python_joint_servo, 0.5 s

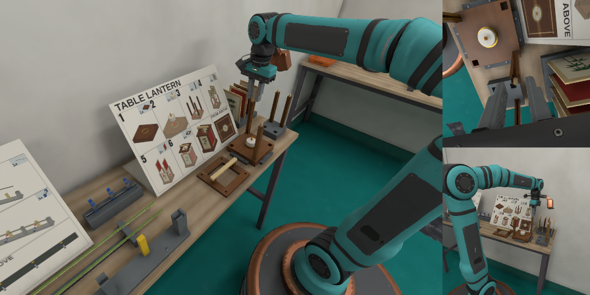R joints 9 -10 109 0 81 73, 546 -77 973, 0 -1 -100, 99 14 0, 26. Base. Camera 82 524 1372, 54 -53 -66, -66 -75 6
arm.servo_j([0.155, -0.178, 1.895, -0.006, 1.418, 1.275])
arm.gripper.move(0.026)
base.move(0.000, 0.000, 0.000)

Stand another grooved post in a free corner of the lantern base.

arm.servo_j([0.366, -0.142, 1.816, -0.002, 1.463, 1.063])
arm.gripper.move(0.032)
